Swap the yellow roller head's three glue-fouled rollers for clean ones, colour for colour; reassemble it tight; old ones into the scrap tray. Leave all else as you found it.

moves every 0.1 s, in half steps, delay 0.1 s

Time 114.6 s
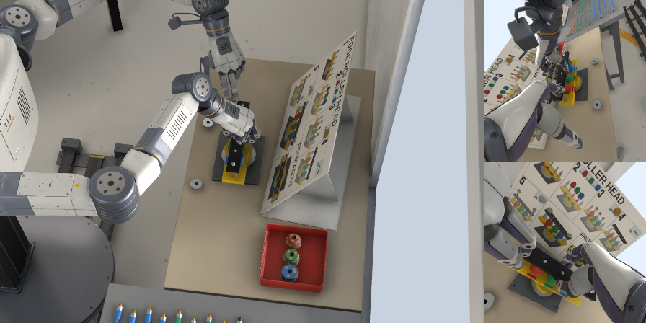C557 R490911536500600500599500488027t515525624i523567625m506567625r490543556l478542551e426861465 L479904574500600500462500592096t515512623i524394624m506395625r490460566l478461559e410879644

Rt501500500i500499500m500499500
R500498500t500498500i500502500m500502500 Lt500486501i500512500m500512500
R498494499t500496500i500504500m500504500 Lt500488500i500511500m500512500
R498482499t500493500i500509500m500508500r500499502l500499501 L495508494t500488500i500512500m500512500
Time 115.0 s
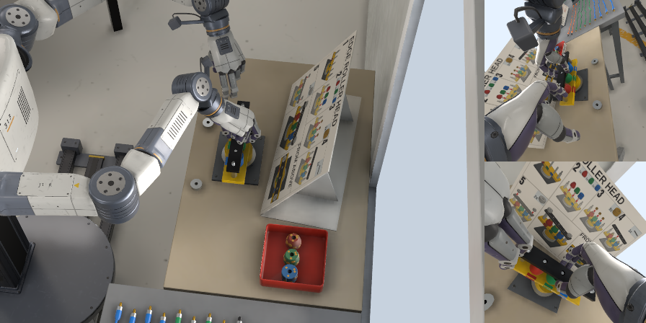C557 R490910536500600500599500488031t515523624i523569625m506569625r490543556l478542551e426861465 L479904574500600500462500592074t515498625i524410625m506409625r490460566l478461559e410879644

R499470498500498500500m500507500r500498504l500500503 L487520488t500488500i500512500m500512500
R492458493500488500500t500497500i500504500r500499503l500499503 L479536479t500498500i500500499m500501500
R481454486500478500500r500499506l501498506 L472546473t500494500i500502500m500502500r500500499l501500499
R471466479500470500500 L464558465t500497500i500502500m500503500r500500501l501500500
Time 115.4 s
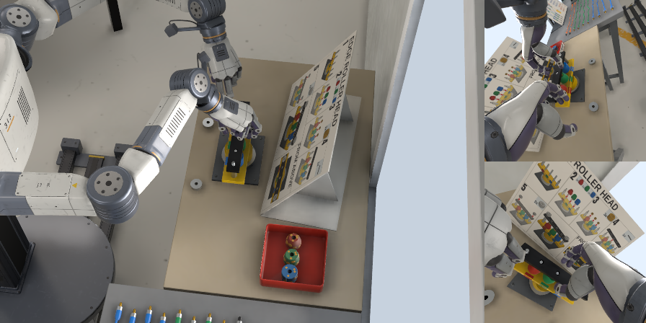C557 R488902535500600500600500496045t515517624i523576625m506576625r490541561l478540555e425857461 L475911570500600500462500593053t515487625i524420625m506419625r490460566l479461559e409881645

R466486474500464500500r500499505l500500503 L461566462t500496500
R465502471500460500500r500500502l500500502 L469568470t500498500m500502500r500500501e488518505
R465508471500458500500r500500502 L484562483t500493499i500504500m500503499r500500498l500499498e491516504
R464512473499458502500 L493548494t500498500i500501500m500501500r500500499l500499500e493512502
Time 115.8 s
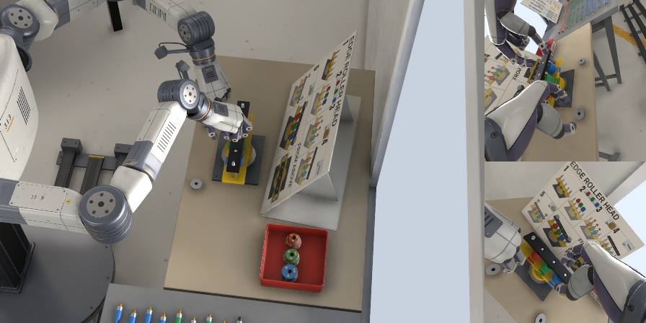C557 R482901530501600500598500519045t515517624i523576625m506576625r490540565l478539559e423857451 L469922564500600500462500592045t515483625i524423625m506423625r490460566l479461559e407884645

R464514473499460502500 L499532498t500501500l500500501
R462518472502460501500 L500516500r500500501
R462524472502460501500 Li500499500
R464532473500460500500 L500500500
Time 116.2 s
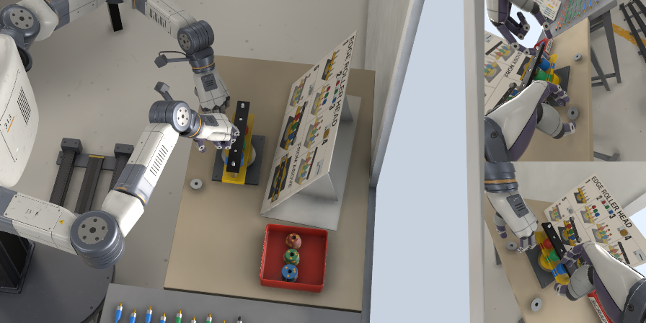C557 R473905524500600500587500550045t515517624i523576625m506576625r490540566l479539559e418862435 L469928564500600500462500593044t515483624i524424625m506424625r490460566l479461560e406886646

R466540474499460502500
R464552473499460502500
R466562474502462501500
R469570477502468501500
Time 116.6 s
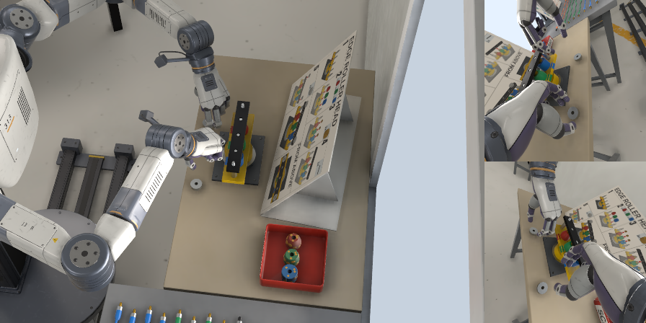C557 R467913520500600500572500569045t515517624i523576625m506576625r490540566l479539559e415866428 L469928564500600500462500592044t515483624i524424625m506424625r490460566l479461560e406886646

R476572481500474500500
R486560490500484500500
R495544496
R500524500
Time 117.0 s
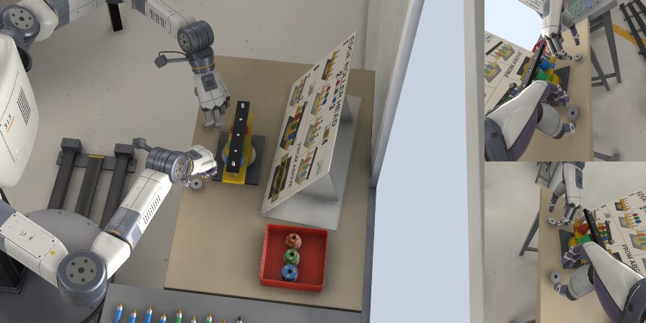C557 R462926516500600500560500580045t515517624i523576625m506576625r490540566l479539559e411874423 L469928564500600500462500592044t515483624i524424625m506424625r490460566l479461560e406886646

hold
hold
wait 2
R501512498 L501514498
R499526496 L501526496
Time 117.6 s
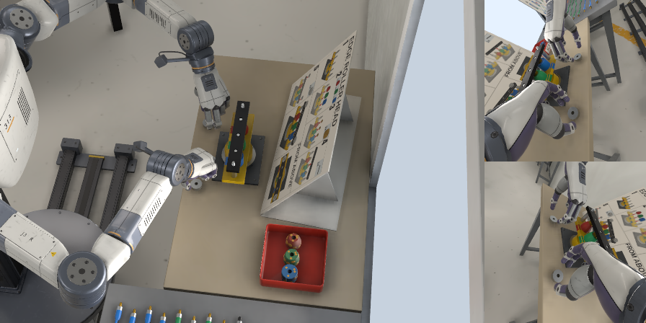C557 R463929516500600500560500580045t515517624i523576625m506576625r490540566l479539559e411876423 L469929564500600500462500592044t515483624i524424625m506424625r490460566l479461560e406887645

R499534496 L501534498
R501530498 L500530500
R500518500 L500518500
hold
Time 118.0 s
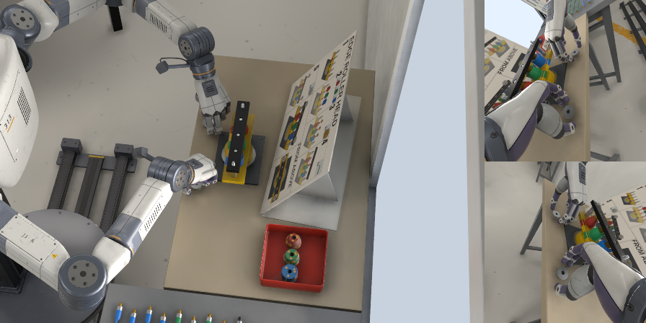C557 R462935516500600500560500580045t515517624i523576625m506576625r490540566l479539559e410879423 L469934564500600500462500592044t515483624i524424625m506424625r490460566l479461560e406889645

R500500500
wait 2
Rt500505500i500496500m500495500 Lt500495500i500505500m501505500
hold
Rt500505500i500496500m500495500 Lt500495500i500505500m500505500
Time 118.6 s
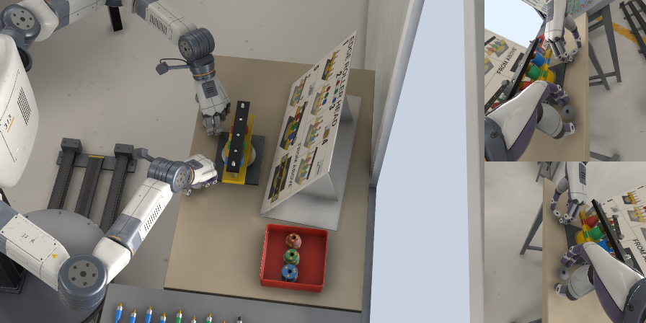C557 R462935516500600500560500580040t515520624i523574625m506574625r490540566l479539559e410879423 L469935563500600500462500592039t515480624i524426625m506426625r490460566l479461560e406889645

Rt500504500i500496500m501495500 Lt500496500i500505500m500505500
Rt500504500i500496500m501495500 Lt500496500i500505500m500505500
Rt500504500i500496500m500495500 Lt500496500i500505500m500505500
Rt500504500i500496500m500495500 Lt500495500i500505500m500505500
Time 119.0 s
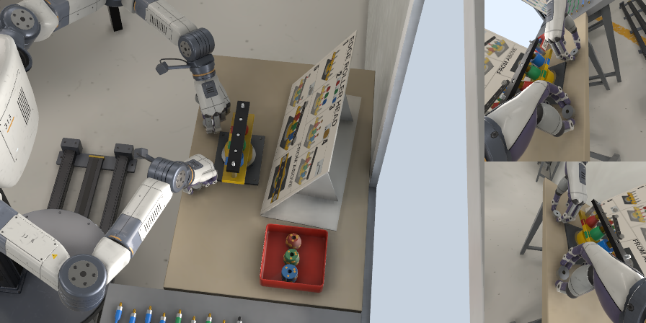C557 R462935516500600500560500580029t515525624i523569625m507568625r490540566l479539559e410879423 L469934563500600500462500592028t515475624i524433625m507433625r490460566l479461560e406889645

Rt500504500i500496500m500495500 Lt500495500i500505500m500505500
Rt499500500i500496500m500500499 Lt500501500i500500499m500505500
Ri500496500m500501499 Lt500496499i499502499m500501499
Rt500505499i500499500m500497499 Lt501490498i499504499m500502499r500500498l500500498
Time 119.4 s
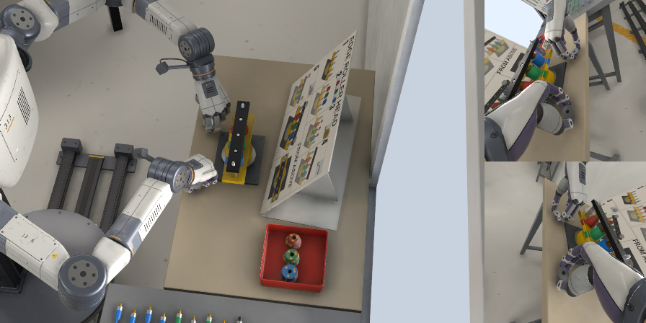C557 R462934516500600500560500580025t515526625i523566625m507565626r490540566l479539559e410879423 L469934563500600500462500592024t515475625i524435626m507437626r490460566l479461560e406889645

Rt501511498i500499499m500494499r500500497l500500498 Lt501491498i500503500m500501499r500500497
R500492500t501508499i500500499m500496500l501500497 L500492500i500504499m500503499r500500497l501500497
R500478500t501507498i500499499r500500497 L500478500r500500497
R504454501500502500500i500498499m499495498r500500497l501501498 L502454499501498498500r500500497l501499498
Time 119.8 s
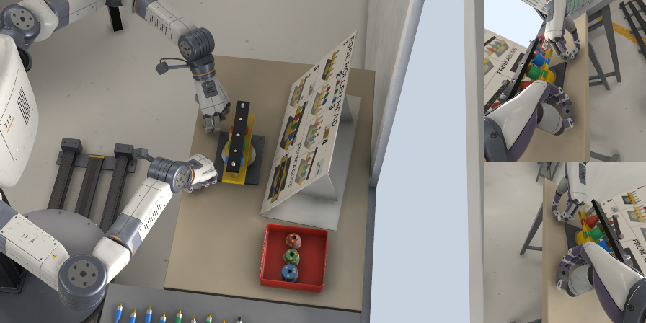C557 R462934516500600500560500580024t516527625i524566625m507565626r490540564l479539557e410878423 L469934564499600500462500592022t515473624i524435625m507436626r490460563l479461557e406888645

R508432500500504500500r500500497l500500498 L507432498501496498500r500500497l500500498
R515414500500508500500i499497500r500500497l500500498 L517414499500490500500
R525402499499514502500t500507499r500501498l500500498 L526402495500486500500r500499498l500499498
R540400499499522502500r500501498l500501498 L540400493500480500500
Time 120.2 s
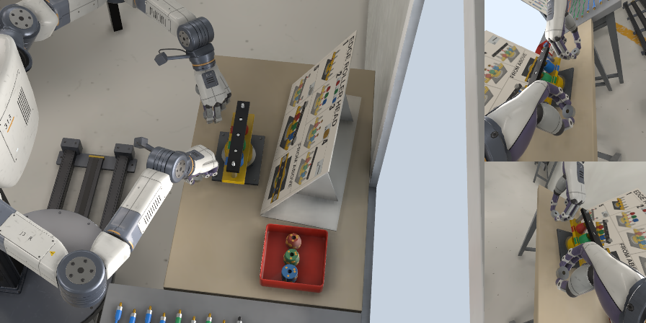C557 R464922516500600500563500578023t516527624i524565625m506565625r490540561l479539555e411872423 L471922563500600500459500591022t515473624i524435625m507436625r490460560l479461555e408885645

R552404500500528500500 L549404489500472500500e541464472
R559422498498532499500r499501498l500501499 L557422489500468500500r500499499l500499499e542464469
R567442499498536499500t499508498l500501499 L566440488500464500500
R567468499500536500500 L566468488500464500500
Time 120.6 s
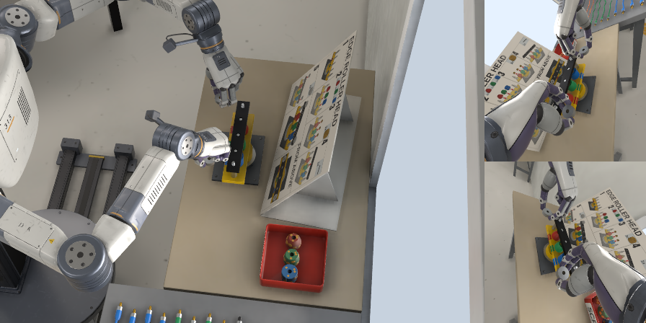C557 R474903516500600500576500565023t516527625i523565625m506565625r490541558l479541553e415862428 L480903561500600500443500582022t515473624i524435625m507436625r490459559l479459553e415878640

R561492499500532500500m500495498 L560492488500466500500
R544512498501524498500t500508498i500497499m500494498r500501499 L542514493500476500500t501491498i499505499m499504498r500499499l500500499
R521526498l500500499 L520526497r500499498
R504526499t500509498r500501499 L504526499l500500499
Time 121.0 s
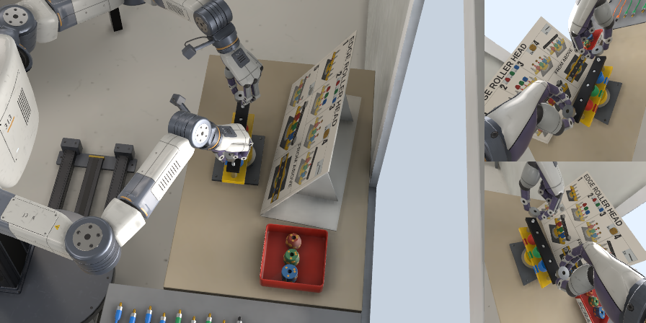C557 R486900515500600500589500546023t515527624i523565625m506565625r490542557l478541552e418860435 L492901559499600500426499567022t515473624i524435625m506437625r490458558l478459552e421877633

R498514501500500500500 L498514499501500498500i499506499m500503499l500500499
hold
hold
hold
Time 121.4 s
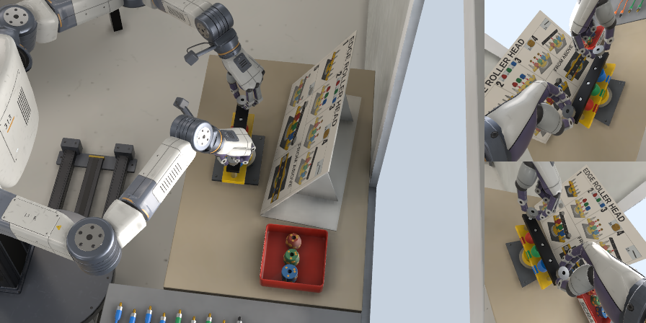C557 R486903515500600500589500545023t515527624i524565625m506565625r490543557l478541551e418861435 L492903559500600500426500567022t515473624i524435626m506437625r490458557l478459551e421878633

hold
R500500500
R502502501 L501500502
R502504501 L501504502
R500508500 L501508502
R500510500 L500510500
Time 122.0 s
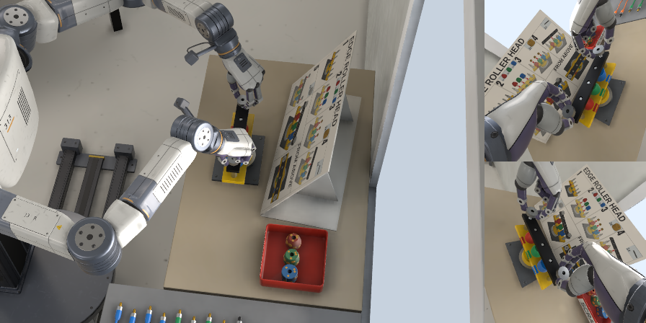C557 R487904515500600500589500545023t515527624i524565625m506565625r490543557l478541551e418861435 L493904559500600500426500567022t515473624i524435626m506437625r490458556l478459551e421878633

R500510500 L500510500
R500500500 L500500500
hold
hold
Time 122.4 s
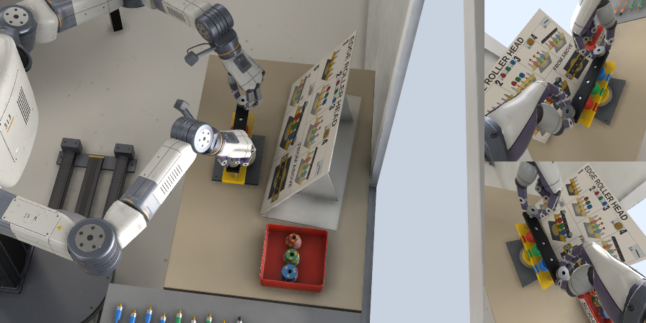C557 R487905515500600500589500545023t516527625i524565625m506565625r490543557l478541551e418862435 L493904560500600500426500567022t514473624i524435626m506437625r490458556l478459551e421879633

hold
hold
hold
hold
